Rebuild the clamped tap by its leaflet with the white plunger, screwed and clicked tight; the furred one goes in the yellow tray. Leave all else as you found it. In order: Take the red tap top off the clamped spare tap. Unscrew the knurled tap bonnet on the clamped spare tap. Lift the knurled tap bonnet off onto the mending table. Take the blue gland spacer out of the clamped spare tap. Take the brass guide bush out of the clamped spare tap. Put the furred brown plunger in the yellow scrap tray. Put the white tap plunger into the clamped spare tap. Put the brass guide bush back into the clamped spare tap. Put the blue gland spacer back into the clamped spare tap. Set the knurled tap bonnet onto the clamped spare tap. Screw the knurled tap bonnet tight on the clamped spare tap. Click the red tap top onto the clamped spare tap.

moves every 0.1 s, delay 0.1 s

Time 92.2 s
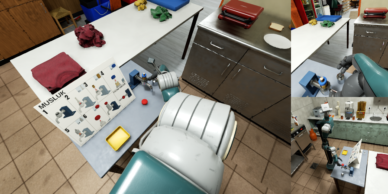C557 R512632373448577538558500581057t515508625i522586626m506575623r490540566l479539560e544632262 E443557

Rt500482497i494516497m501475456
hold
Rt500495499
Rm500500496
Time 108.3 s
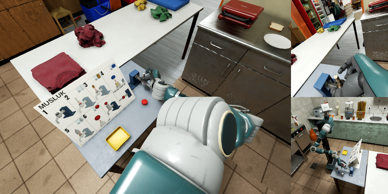C557 R501641381434557548559499581023t515521625i515573626m507543574r490540566l478540559e584604289 E443557

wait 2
Rt500503500i500497500
Rt500507500i500493500
Ri500493500
Rt500506499i501492499
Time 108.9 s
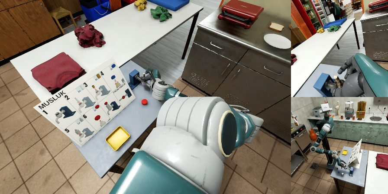C557 R501642381434557548559499581019t515523625i515571626m507543574r490540566l478540559e584604289 E443557

Rt500506499i501493499
Rt500505500i501494500
Ri500496500
Rt500503500i500496500
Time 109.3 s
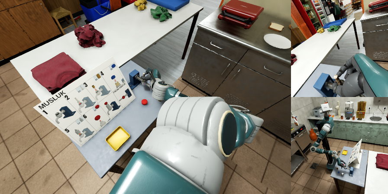C557 R501642381434557548559499581006t515531624i516561626m507543574r490540566l478540559e584604289 E443557

Rt499505500i500495500
Ri500495500
Rt500505500i501495500
Rt501503499i501496499
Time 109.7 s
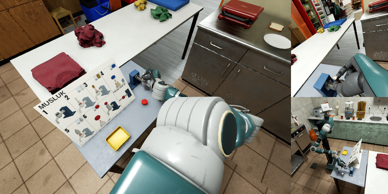C557 R501642381434557548559499581001t515534625i516558626m507543574r490540566l478540559e584604289 E443557

Rt501508497i502492497m500500498r500501498l501500499
Rt501512496i502488495m500500497r500500497l501500497
Rt501512496m500500497r500500497
Rt501512496i501488496m500500497r500500497
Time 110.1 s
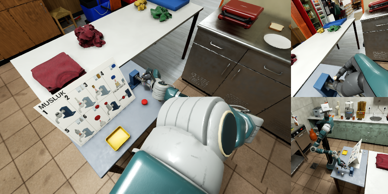C557 R501642381434557548559499581000t515535624i517556626m507544572r490540564l479540557e584604289 E443557

Rm500500497r500500497l500500498
Rm500500497r500500497l500500498
hold
Rm500500497r500500497l500501498
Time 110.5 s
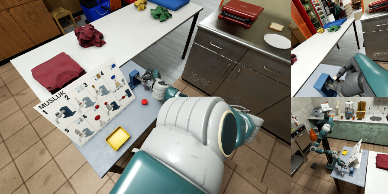C557 R501642381434557548559499581000t515536624i516556626m507544568r490540560l479540554e584604289 E443557

R499492499
R499482498
R498472495500498500500m500500497r500501498l500501498
R495468489500495500500e514478509
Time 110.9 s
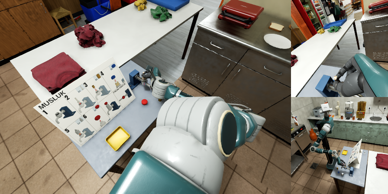C557 R501635380433557548558499582000t515536624i516556626m507544565r490540558l479541552e586601290 E443557

R491479479500490500500
R487497469500484500500m500501499r499501499
R484508462500481500500e514485488
R483511460500480500500e512485491
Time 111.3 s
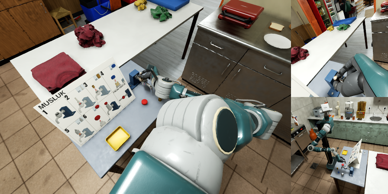C557 R495631368425557533540499592000t515536624i516556626m507545563r490541556l478541551e592593288 E443557

R483512460500480500500r500502499e510486493
R483512461499480500500
R482512461499480500500
R482512461500480500500
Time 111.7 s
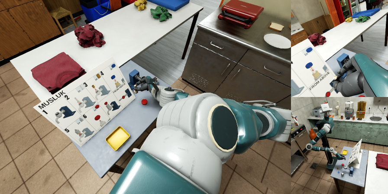C557 R488636351419558510512500599000t515536624i516556626m507545563r490543556l478542551e596589286 E443557

R482512460500480500500
R482512461500480500500
R482512462500479500500
R482511462499480500500
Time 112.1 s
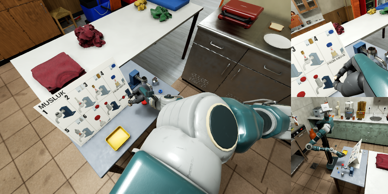C557 R481641333420558486482499598000t515536624i516556626m507545563r490543556l478542551e596587288 E443557

R487508472499486500500
R494503488500493500500
hold
hold
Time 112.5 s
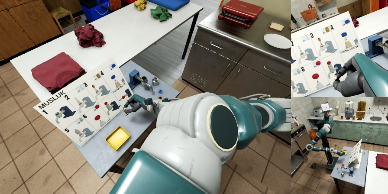C557 R478643325422558475470500595000t515536624i516556626m507545563r490543556l478542551e596586292 E443557

hold
R499500499
hold
Re499503496
Re500506491
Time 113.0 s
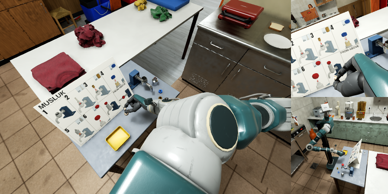C557 R478644325422558475470500595000t515536624i516556626m507545563r490543556l478542551e595586292 E443557

Re499508488
Re499508488
R499500500t503511496e499508488
Re498508488
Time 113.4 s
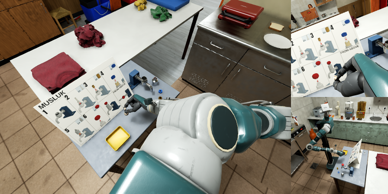C557 R478643325422558475470500595000t515536624i516556626m507545563r490543556l478542551e595590286 E443557

Re498507488
Re498508488
Re498509487
Re497510485
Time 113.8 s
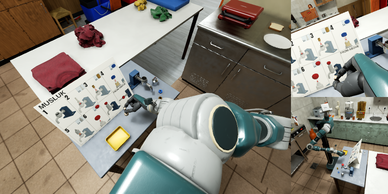C557 R478644326422558475470500595000t516536624i516556626m507545563r490543556l478542551e594594280 E443557

Re495510484
Re494512482
Re491515478
R499499500t500511497e488518474
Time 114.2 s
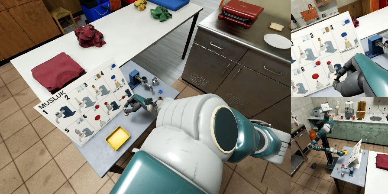C557 R478644326422557475470500595000t516536624i516556626m507545563r490543556l478542551e591600271 E443557

Re484520471
hold
hold
hold
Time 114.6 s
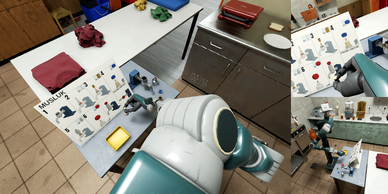C557 R478643326422558475469500595000t516535624i516556626m507545563r490543556l478542551e587605263 E443557

R492506484500493500500
R484510467500484500500e511488529
R481512460500480500500e510486540
R481512461500481500500e505488544
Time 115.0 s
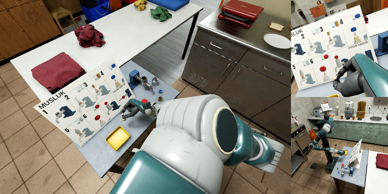C557 R474646317427557464456500590000t515535624i516556626m507545563r490543556l478542551e589603268 E443557

R482512464500482500500e500492541
R483513469500485499500e495498535
R486516477500490499500e492504523
R489517484500495500500e491507512
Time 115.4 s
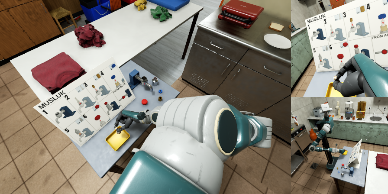C557 R467653301438558447435500576000t515535624i516556626m507545563r490543556l478542551e588602285 E443557

R493511492500498500500e494504506
R497504497e498501504
Re500499503
hold
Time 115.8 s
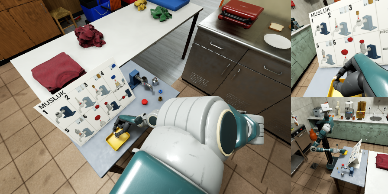C557 R465656299439558446434500575000t515535624i516556626m507545563r490543556l478542551e586603286 E443557

R499500499
R499507499
R498514499
R498518500e495501514
R499518500e495504506
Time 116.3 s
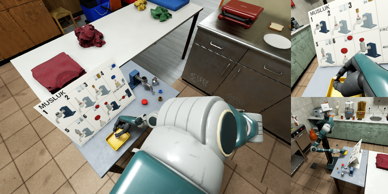C557 R465660299439558446434500575000t515535624i516556626m507545563r490543556l478542551e585604289 E443557

R499515500e495506497
R499511499e496507492
R499506498
hold
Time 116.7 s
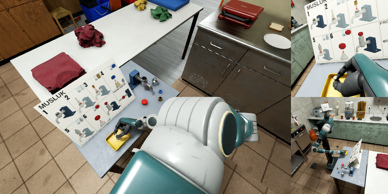C557 R465666299439558446434500575000t516535624i516556626m507545563r490543556l478542551e583606287 E443557

hold
hold
Rt500506499i501494498
Rt499500500i500500501
